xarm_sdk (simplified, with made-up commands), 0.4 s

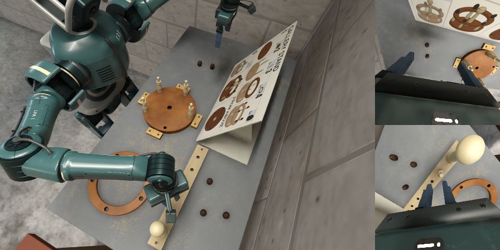R 555 -344 162, 12 -10 -99, -61 -79 1, 25. L 448 329 250, -1 0 -100, 0 -100 0, 110. Base. Camera 637 -426 820, -20 45 -87, 90 44 2
right.set_servo_cartesian([555.5, -343.8, 162.1, 179.3, -9.1, -37.4])
right.set_gripper_position(194)
left.set_servo_cartesian([448.4, 329.3, 250.4, -179.9, 0.4, 0.1])
left.set_gripper_position(850)
base.move(0.0, 0.0, 0.0)

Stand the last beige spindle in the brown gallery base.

right.set_servo_cartesian([561.3, -365.7, 145.6, 179.4, -10.0, -39.0])
left.set_servo_cartesian([448.5, 329.2, 250.3, -179.9, 0.4, 0.1])
